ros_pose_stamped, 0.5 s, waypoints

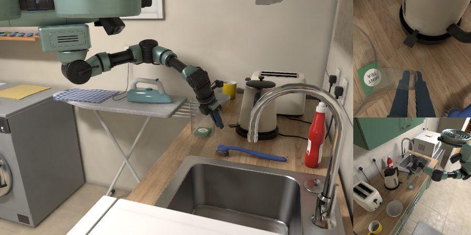R 549 -248 980, 49 13 -86, 19 -98 -4, 9. Camera -61 -1167 1447, 39 85 -37, 91 -42 -2
pose: {position: {x: 0.5490, y: -0.2477, z: 0.9803}, orientation: {x: -0.962, y: -0.088, z: -0.256, w: 0.044}}
gripper: {position: 0.0095}

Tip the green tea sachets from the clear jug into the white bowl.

pose: {position: {x: 0.5508, y: -0.2443, z: 1.0156}, orientation: {x: -0.961, y: -0.090, z: -0.258, w: 0.036}}
gripper: {position: 0.0000}
